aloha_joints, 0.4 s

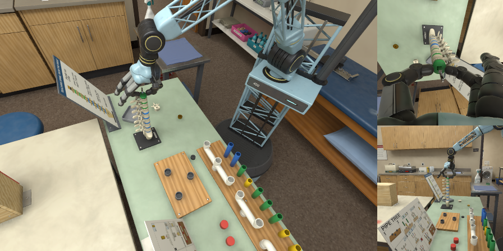R joints 16 32 -18 92 5 46 -9, 705 -390 343, 11 -18 -98, 90 -40 17, 23, tips 0 -26 158, 30 100 173, 0 20 161, -30 100 173. Torso joints 502. Base. Camera 1106 129 934, -53 -34 -78, -62 78 8
[0.280, 0.555, -0.314, 1.612, 0.084, 0.811, -0.155, 0.15, 0.000, -0.026, 0.158, 0.030, 0.100, 0.173, 0.000, 0.020, 0.161, -0.030, 0.100, 0.173, 0.502, 0.000, 0.000, 0.000]

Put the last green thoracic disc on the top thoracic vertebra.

[0.280, 0.554, -0.314, 1.612, 0.083, 0.809, -0.155, 0.18, 0.000, -0.029, 0.158, 0.030, 0.104, 0.171, 0.000, 0.024, 0.161, -0.030, 0.104, 0.171, 0.502, 0.000, 0.000, 0.000]
